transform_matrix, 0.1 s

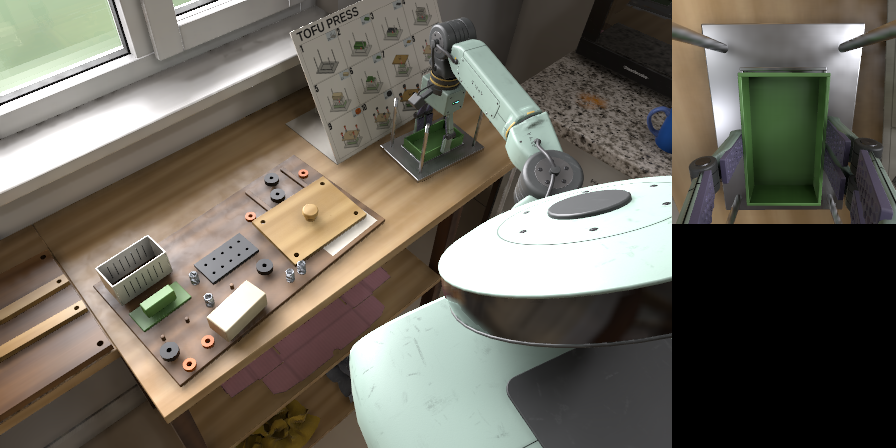R 778 -313 42, 0 1 -100, 99 16 0, 68. Base. Camera -9 295 864, 59 -27 -76, -41 -91 1
matrix: -0.155 0.988 0.001 0.778 0.988 0.155 0.005 -0.313 0.005 0.001 -1.000 0.042; gripper: 0.068
base: 0.000 0.000 0.000

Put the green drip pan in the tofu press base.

matrix: -0.155 0.988 0.001 0.778 0.988 0.155 0.004 -0.313 0.003 0.001 -1.000 0.042; gripper: 0.079
